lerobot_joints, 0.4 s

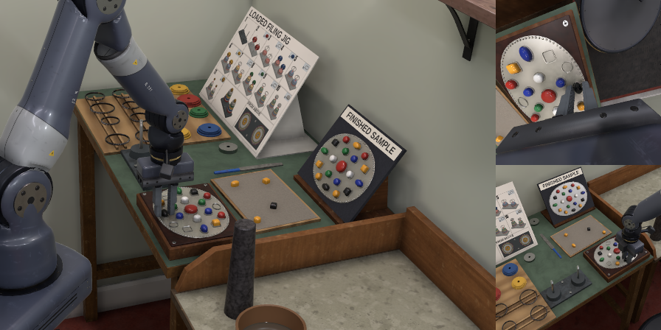R joints 19 35 107 0 38 115, 407 -119 52, -1 0 -100, -72 69 0, 18. Torso joints 505. Camera -942 -818 972, 83 32 -47, 39 -92 7
{"j1.pos": 19.0, "j2.pos": 35.0, "j3.pos": 107.0, "j4.pos": -0.1, "j5.pos": 38.3, "j6.pos": 115.1, "grip.pos": 17, "t1.pos": 504.7}

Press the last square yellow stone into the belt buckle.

{"j1.pos": 19.0, "j2.pos": 33.6, "j3.pos": 106.1, "j4.pos": -0.1, "j5.pos": 40.7, "j6.pos": 115.1, "grip.pos": 17, "t1.pos": 505.0}
